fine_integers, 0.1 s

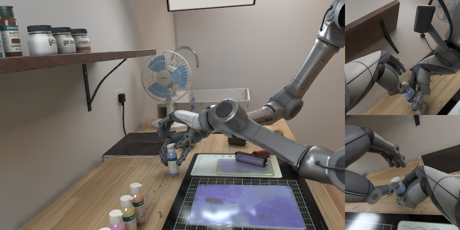R 671 71 49, 12 81 -58, 99 -15 0, 26, tips 15 30 134, 25 71 135, 7 73 135, -11 68 131. L 672 57 119, 57 -21 -79, -74 27 -61, 38, tips 14 -23 134, 25 -77 135, 6 -77 135, -11 -77 131. Camera 445 988 406, 22 -95 -21, -97 -22 -7
67071,7085,4943,-17838,-15377,-9247,2639,1510,2957,13417,2477,7116,13537,655,7315,13541,-1145,6786,13138,67213,5692,11885,-15284,21846,-7461,3755,1402,-2312,13447,2493,-7691,13532,639,-7682,13545,-1125,-7726,13117

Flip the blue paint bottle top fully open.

67055,7083,4925,-17832,-15380,-9260,1122,1408,4444,13024,2386,6292,13319,642,6724,13350,-1131,6589,13113,67810,6065,12884,-15272,21846,-7456,3505,1418,-2489,13418,2493,-7743,13536,662,-7714,13542,-1126,-7722,13120
